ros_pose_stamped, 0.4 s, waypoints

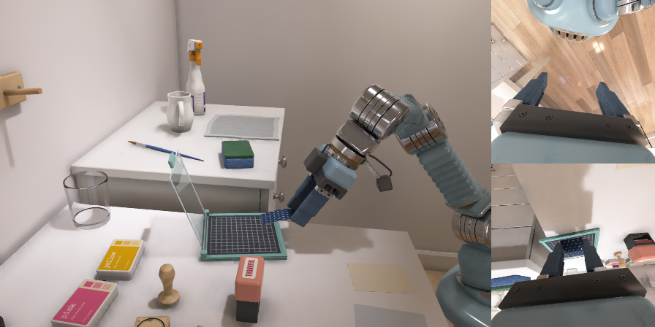R 629 -330 812, 43 -31 -85, 59 81 0, 38. L 310 32 905, 0 0 -100, 0 100 0, 94. Camera 1093 100 1179, -57 -72 -40, -79 61 2
right_pose: {position: {x: 0.6292, y: -0.3295, z: 0.8118}, orientation: {x: 0.296, y: 0.914, z: -0.087, w: 0.263}}
right_gripper: {position: 0.0379}
left_pose: {position: {x: 0.3096, y: 0.0318, z: 0.9054}, orientation: {x: 0.000, y: -1.000, z: -0.001, w: 0.000}}
left_gripper: {position: 0.0940}

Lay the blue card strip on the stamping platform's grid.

right_pose: {position: {x: 0.6782, y: -0.3758, z: 0.7989}, orientation: {x: 0.284, y: 0.915, z: -0.086, w: 0.275}}
right_gripper: {position: 0.0339}
left_pose: {position: {x: 0.3096, y: 0.0321, z: 0.9054}, orientation: {x: 0.000, y: -1.000, z: 0.000, w: 0.000}}
